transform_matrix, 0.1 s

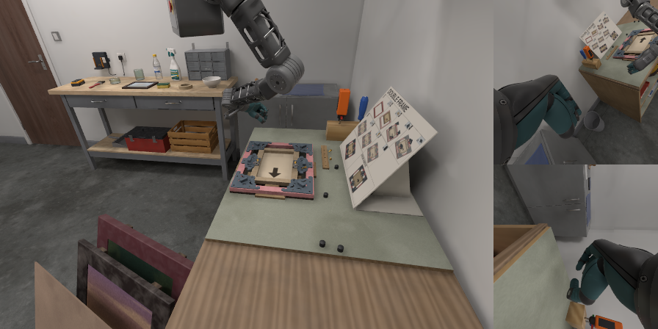R 275 2 922, 65 -42 -63, 55 83 1, 10, tips 17 29 107, 18 65 108, 6 43 74, -10 40 66. L 381 401 1246, 0 0 -100, -58 82 0, 0, tips 21 -44 80, 17 -48 125, 6 -44 75, -10 -40 66. Base. Camera -170 -1098 1392, 25 82 -52, 95 -31 -5
right matrix: -0.524 0.551 0.650 0.275 0.356 0.835 -0.420 0.002 -0.774 0.011 -0.633 0.922; gripper: 0.010; thumb: 0.017 0.029 0.107; index: 0.018 0.065 0.108; middle: 0.006 0.043 0.074; ring: -0.010 0.040 0.066
left matrix: -0.818 -0.576 0.002 0.381 -0.576 0.818 -0.002 0.401 0.000 -0.003 -1.000 1.246; gripper: 0.000; thumb: 0.021 -0.044 0.080; index: 0.017 -0.048 0.125; middle: 0.006 -0.044 0.075; ring: -0.010 -0.040 0.066
base: 0.000 0.000 0.000

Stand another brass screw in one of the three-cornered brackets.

right matrix: -0.506 0.664 0.551 0.308 0.458 0.748 -0.480 0.001 -0.731 0.010 -0.682 0.926; gripper: 0.013; thumb: 0.018 0.027 0.107; index: 0.018 0.067 0.108
left thumb: 0.021 -0.045 0.080; index: 0.017 -0.047 0.124; ring: -0.010 -0.040 0.067
